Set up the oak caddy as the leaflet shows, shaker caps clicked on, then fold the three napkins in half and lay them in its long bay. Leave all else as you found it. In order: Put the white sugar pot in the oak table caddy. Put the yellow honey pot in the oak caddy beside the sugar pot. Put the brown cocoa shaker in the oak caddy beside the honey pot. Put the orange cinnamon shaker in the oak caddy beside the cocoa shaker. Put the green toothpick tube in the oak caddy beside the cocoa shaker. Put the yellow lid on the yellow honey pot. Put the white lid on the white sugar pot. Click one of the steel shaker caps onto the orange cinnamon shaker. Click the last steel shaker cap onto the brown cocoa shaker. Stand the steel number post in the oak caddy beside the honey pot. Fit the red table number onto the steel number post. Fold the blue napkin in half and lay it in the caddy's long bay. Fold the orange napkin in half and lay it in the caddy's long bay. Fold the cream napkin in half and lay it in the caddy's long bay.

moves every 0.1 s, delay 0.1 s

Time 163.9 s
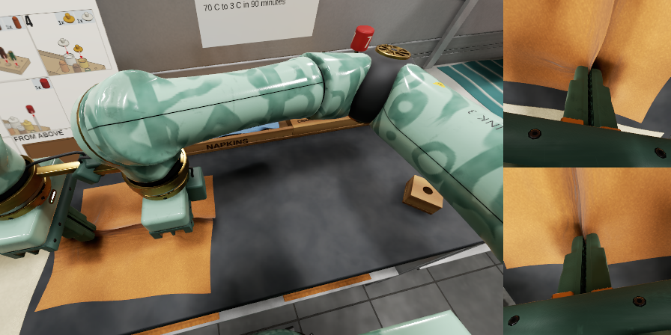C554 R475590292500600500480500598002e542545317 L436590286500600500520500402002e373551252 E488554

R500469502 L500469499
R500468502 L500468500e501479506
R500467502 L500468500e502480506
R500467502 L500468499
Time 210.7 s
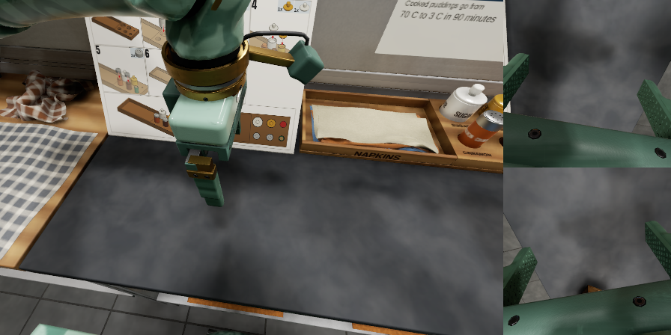C554 R596567278500600502516498599110e638534222 L489564300501600501484502401110e417522313 E508554

R503500492498500500500 L488500497
L496500499
R500500500
hold
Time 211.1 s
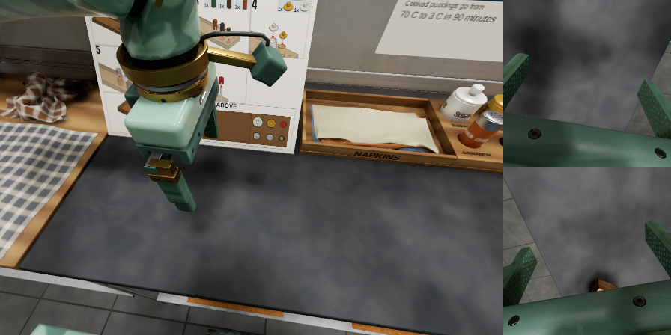C554 R597567275500600500516500599110e638534220 L484564299500600500485500401110e414522312 E508554

hold
hold
R501500500
hold
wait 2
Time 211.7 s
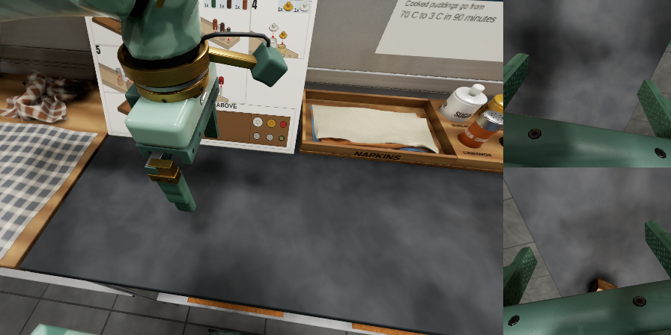C554 R597568275500600500516500599110e638534220 L484564299500600500485500401110e415521312 E508554

E492497
E469489
E436477
E405466
E385459
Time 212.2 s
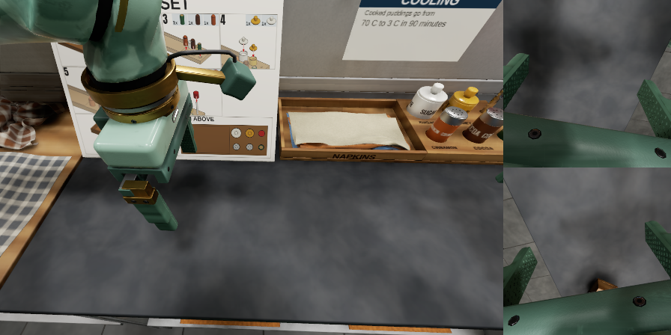C551 R590568289500600500501500600110e639535241 L475565295500600500500500400110e404522297 E500551

E384459
E402465
E435477
hold
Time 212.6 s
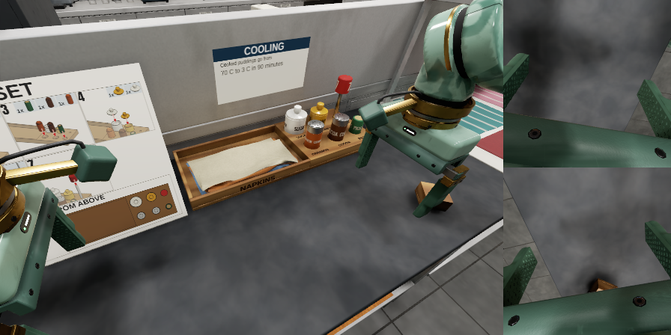C542 R556571321500600500456500590110e621538300 L450567275500600500545500411110e386525245 E473542

hold
hold
hold
hold
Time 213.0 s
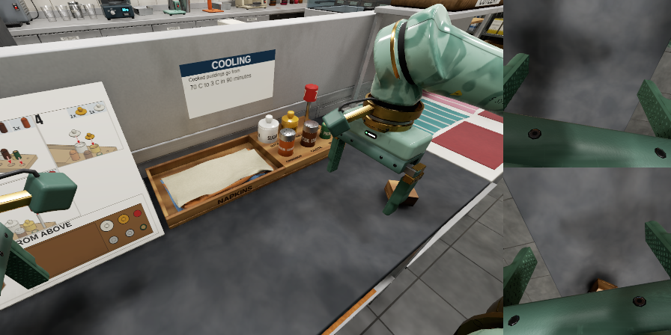C540 R549572324500600500449500586110e616538309 L447568271500600500552500414110e385526236 E468540

hold
hold
hold
hold
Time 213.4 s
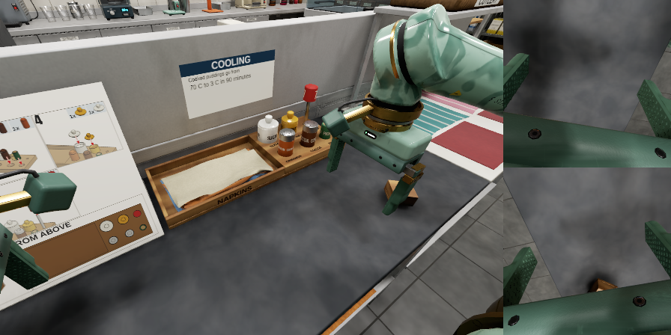C540 R549572324500600500449500586110e616538309 L447568271500600500552500414110e385526235 E468540

hold
hold
hold
hold
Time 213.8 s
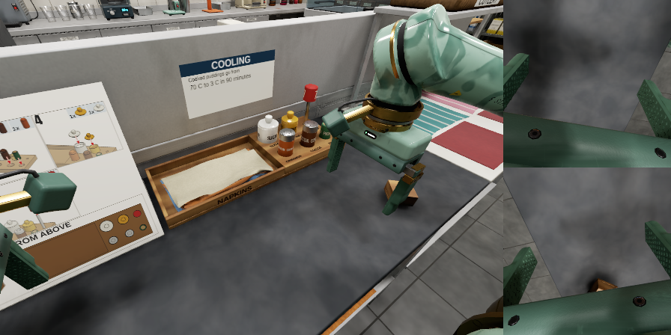C540 R549572324500600500449500586110e616538309 L447568271500600500552500414110e385526235 E468540

done
